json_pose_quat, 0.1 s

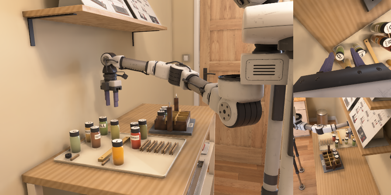R 840 -270 158, 0 1 -100, -93 37 1, 52. Base. Camera 249 817 422, 34 -92 -19, -94 -34 -4
{"arm": {"position": [0.840, -0.270, 0.158], "rotation": [0.001, -0.559, 0.829, 0.005], "gripper": 0.052}, "base": [0.000, 0.000, 0.000]}

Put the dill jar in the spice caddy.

{"arm": {"position": [0.871, -0.242, 0.150], "rotation": [0.001, -0.556, 0.831, 0.005]}}
